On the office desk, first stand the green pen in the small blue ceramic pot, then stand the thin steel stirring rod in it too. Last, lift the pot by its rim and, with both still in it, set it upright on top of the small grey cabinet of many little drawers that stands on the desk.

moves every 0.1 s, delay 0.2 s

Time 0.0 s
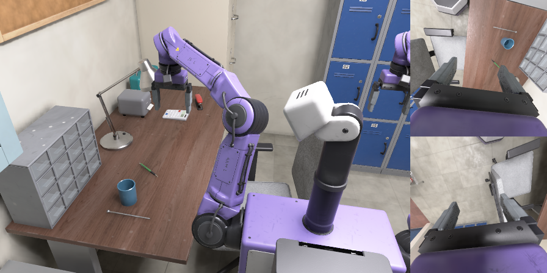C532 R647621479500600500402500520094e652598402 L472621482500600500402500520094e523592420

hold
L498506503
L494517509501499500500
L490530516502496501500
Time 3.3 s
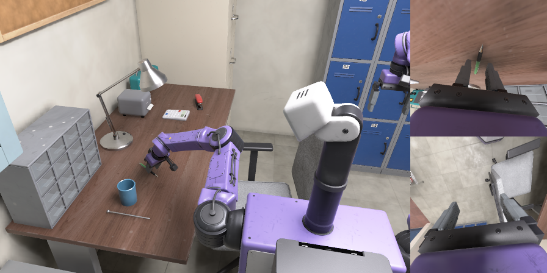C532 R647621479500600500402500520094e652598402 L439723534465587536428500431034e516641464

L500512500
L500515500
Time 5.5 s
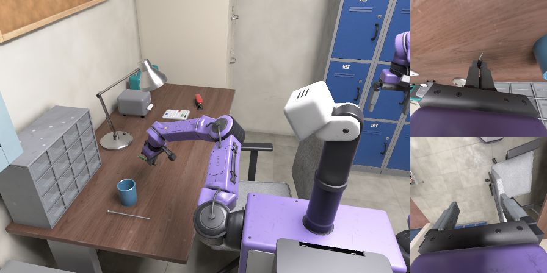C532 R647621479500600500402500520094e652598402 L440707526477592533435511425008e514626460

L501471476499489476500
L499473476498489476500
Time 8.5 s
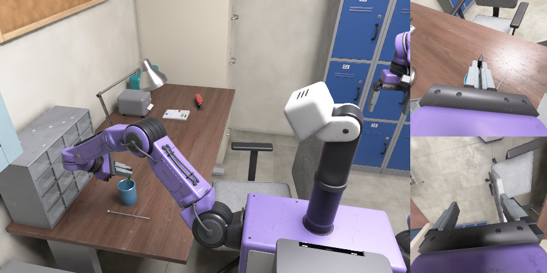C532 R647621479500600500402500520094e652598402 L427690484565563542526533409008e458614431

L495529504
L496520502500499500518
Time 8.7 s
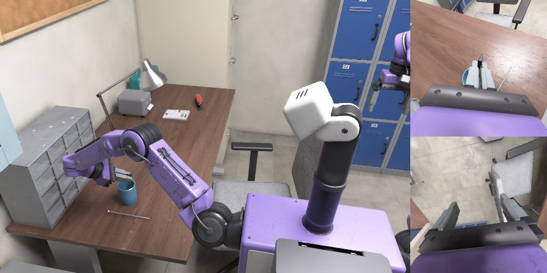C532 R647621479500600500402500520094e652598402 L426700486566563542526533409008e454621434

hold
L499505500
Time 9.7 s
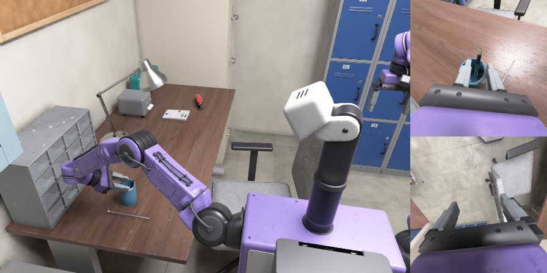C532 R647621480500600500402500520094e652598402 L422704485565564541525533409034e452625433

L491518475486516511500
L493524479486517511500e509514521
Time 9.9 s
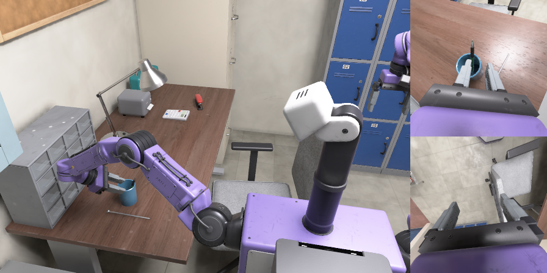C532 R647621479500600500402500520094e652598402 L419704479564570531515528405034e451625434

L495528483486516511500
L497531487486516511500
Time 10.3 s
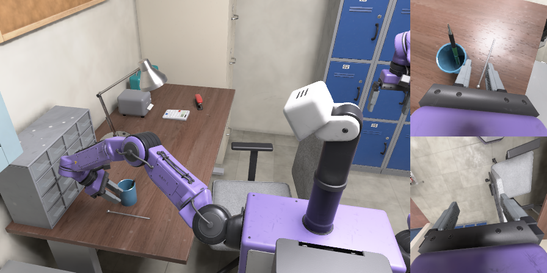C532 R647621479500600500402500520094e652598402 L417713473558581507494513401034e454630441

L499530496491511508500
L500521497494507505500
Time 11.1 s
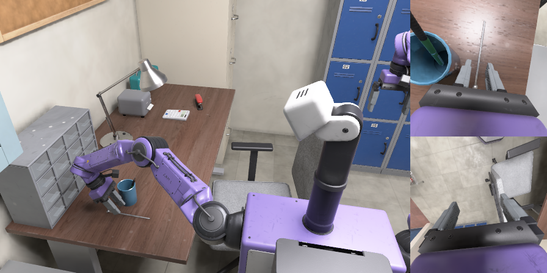C532 R647621479500600500402500520094e652598402 L417724471549586489479500402034e457637447

L500506500
L500511500
L500515499
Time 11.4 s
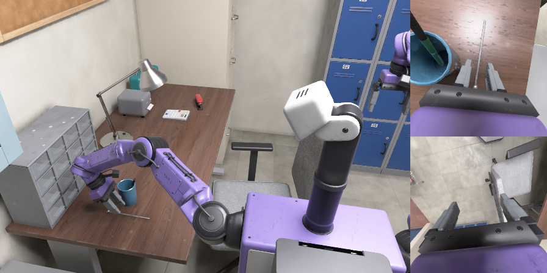C532 R647621479500600500402500520094e652598402 L416724471549587489479500402034e457637447

L499513499
L500509499
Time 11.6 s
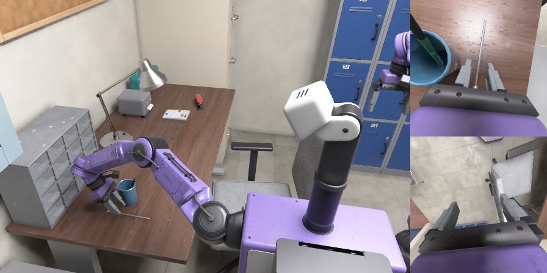C532 R647621479500600500402500520094e652598402 L416726471549587489479500402034e457639447

L500504500
hold
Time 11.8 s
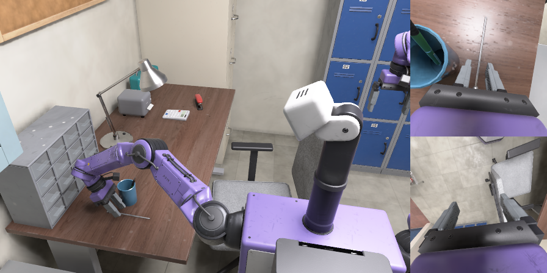C532 R647621479500600500402500520094e652598402 L416728471549586489479500402034e456640447

L500500500500500500466
hold
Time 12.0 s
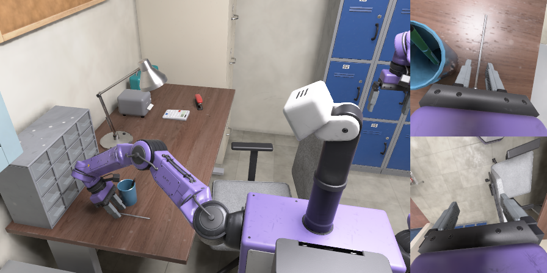C532 R647621479500600500402500520094e652598402 L416729471549587489479500402034e456640447

hold
hold
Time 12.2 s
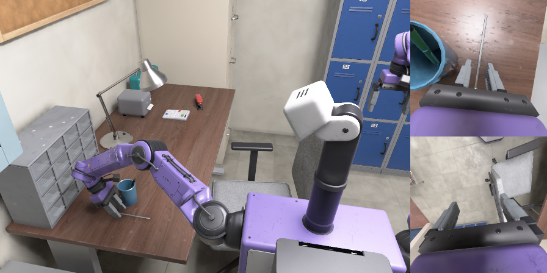C532 R647621479500600500402500520094e652598402 L416729471549587489479500402014e456640447

hold
hold
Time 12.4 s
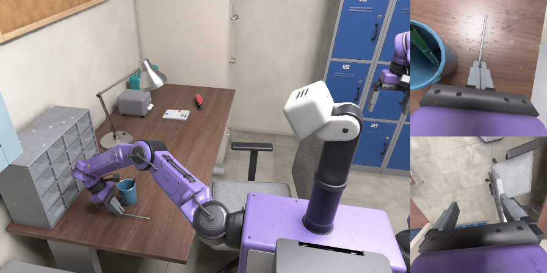C532 R647621479500600500402500520094e652598402 L416729471549586489479500402004e456640447

L499487500500499501500
L499474500500498503500e511481503
L498460499499496508500
L497453497497493514500
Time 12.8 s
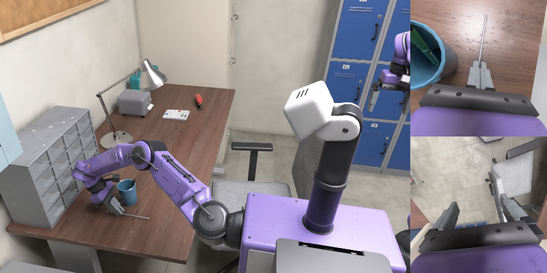C532 R647621480500600500402500520094e652598402 L416727471549587490480500402004e457638447

L496450496496491518500
L495450496495489520500
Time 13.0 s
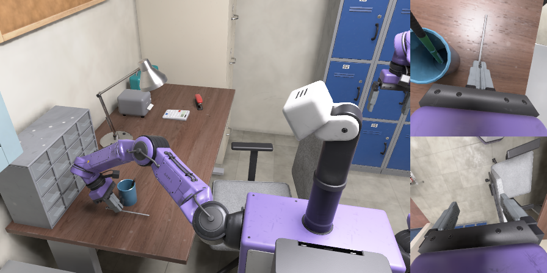C532 R646621479500600500402500520094e652598402 L416723471546588490481499402004e459635448

L495451497495489521500e547469509
L494453499495489521500e547476509
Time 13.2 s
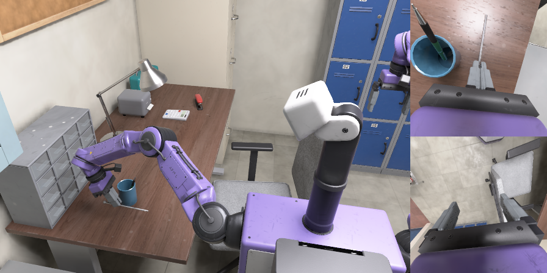C532 R647621479500600500402500520094e652598402 L415713470536593491488495401004e469625450

L494456502495489522500e546483509
L494459505495489522500e543488509
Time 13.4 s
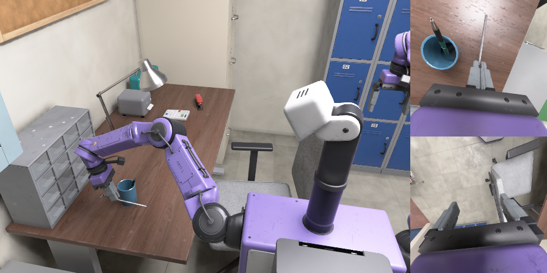C532 R647621479500600500402500520094e652598402 L414707470528596490493492401004e473622450

L494462507496489522500e541494509
L494465508496489522500e539499510
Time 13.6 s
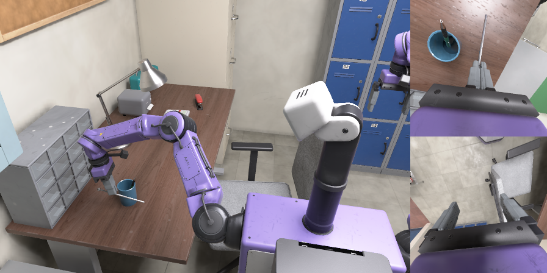C532 R647621479500600500402500520094e652598402 L413699470516598489501489401004e480619452

L494468509496489522500e536504510
L495470511495488521500e534508510
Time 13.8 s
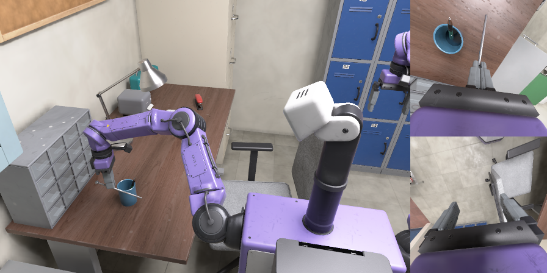C532 R647621479500600500402500520094e652598402 L412693471505599488509487401004e487617453

L496472512495488521500e532512511
L497473514495489522500
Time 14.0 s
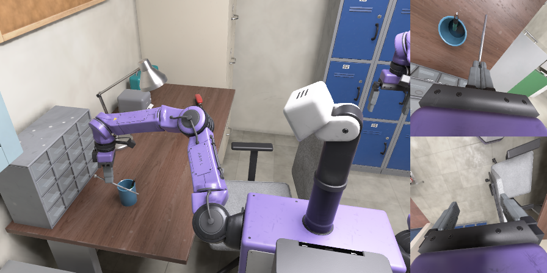C532 R647621479500600500402500520094e652598402 L411686473491598485518487403004e496618455

L497476514496489522500
L498478515496489522500
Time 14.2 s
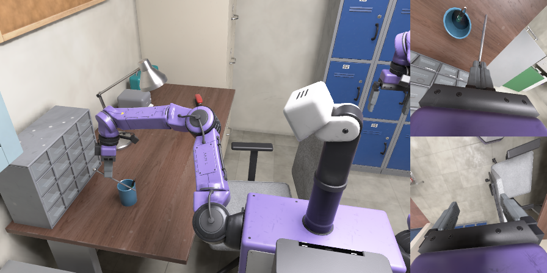C532 R647621479500600500402500520094e652598402 L410681475480596481527487405004e501620457

L499481516496489522500
L499484518495489522500
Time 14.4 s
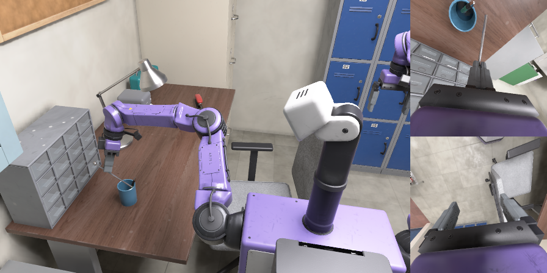C532 R647621479500600500402500520094e652598402 L410677477470593478534489407004e506623459

L499489519495489522500
L498494520496489521500
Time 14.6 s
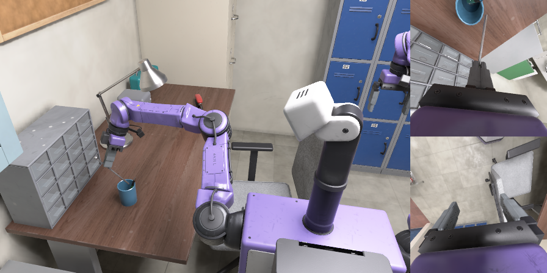C532 R647621479500600500402500520094e652598402 L410674480460588473541491409004e509627460

L497504518497491518500
L496513516498493513500
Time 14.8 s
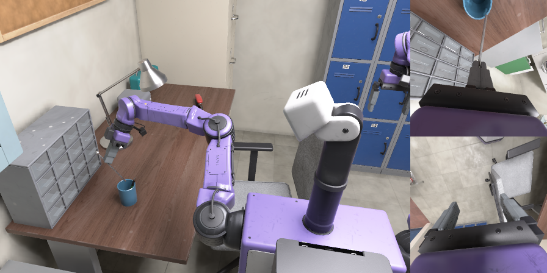C532 R647621479500600500402500520094e652598402 L410672483452582468548494412004e511632462

L497513510498496508500
hold
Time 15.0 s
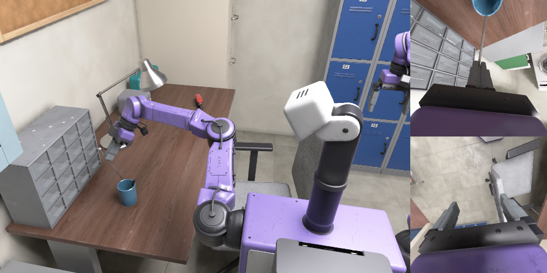C532 R647621479500600500402500520094e652598402 L410672485447577465552497415004e512634463

hold
L500500500
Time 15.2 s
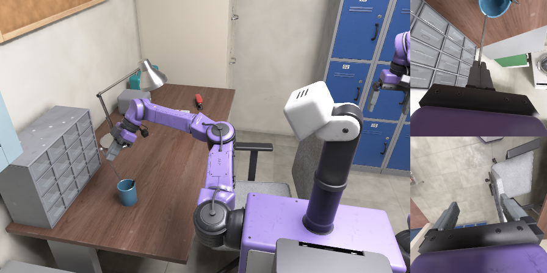C532 R647621479500600500402500520094e652598402 L409675488443573462555499416004e511638464

hold
hold
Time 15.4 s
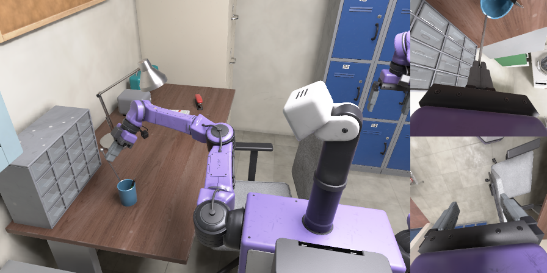C532 R647621479500600500402500520094e652598402 L409676488443572462555500417004e511639464

L505503491e511503499
L510508483e521506498
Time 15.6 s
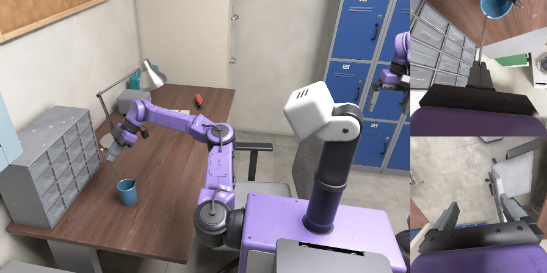C532 R647621479500600500402500520094e652598402 L409676488443572462555500416004e511639464

L515519481e525512499
L516530486
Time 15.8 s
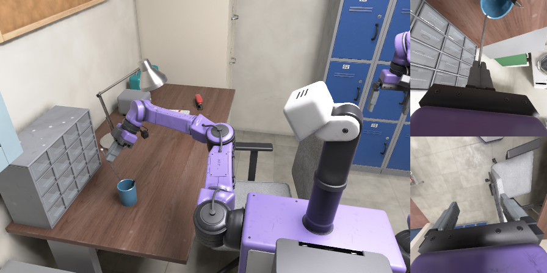C532 R647621479500600500402500520094e652598402 L409676488443573462555500416004e512639464

L514540495
L512545501
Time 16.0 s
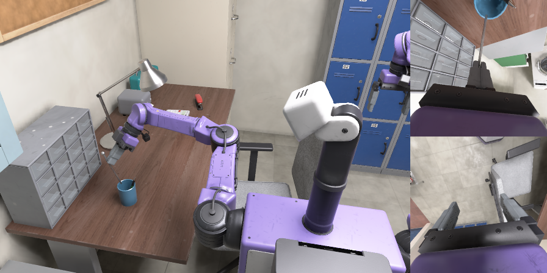C532 R647621479500600500402500520094e652598402 L411678484442573462555500416004e516640464

L510542504
L509537505
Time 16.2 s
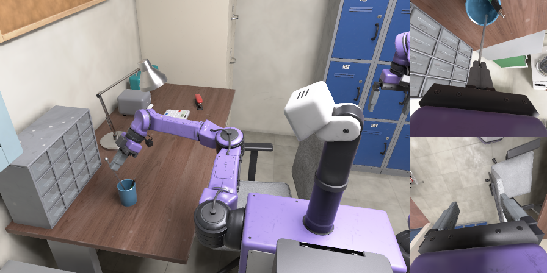C532 R647621479500600500402500520094e652598402 L414686483442572462555500416004e520645464

L507529504
L505521503501500500522
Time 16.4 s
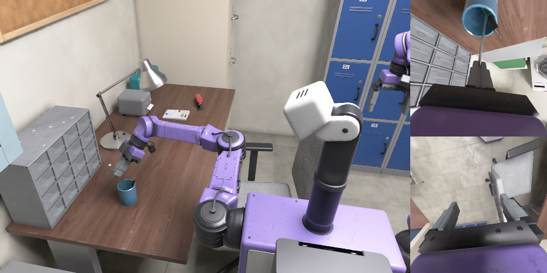C532 R647621480500600500402500520094e652598402 L416693484443572462555499416004e521647464

L503513502
L501506501500500500500
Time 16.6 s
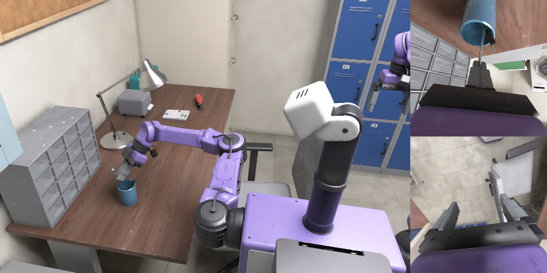C532 R647621479500600500402500520094e652598402 L417698484443572462555500417004e521649465

hold
hold
